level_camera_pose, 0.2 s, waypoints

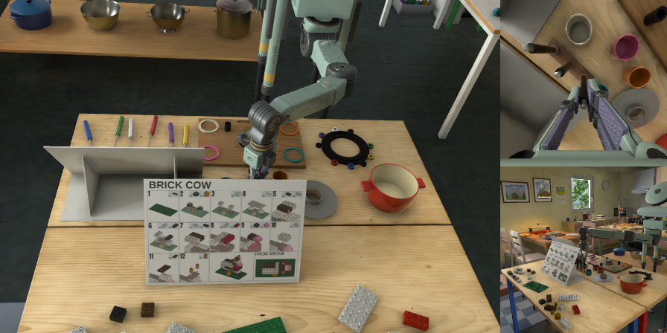R 111 1015 941, 0 100 0, 67 0 74, 12. Base. Camera 1139, 7 71 70, 100 -9 0
R528754485500600500567500574012 B500500500

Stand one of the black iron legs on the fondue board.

R530739499500600499566500575000
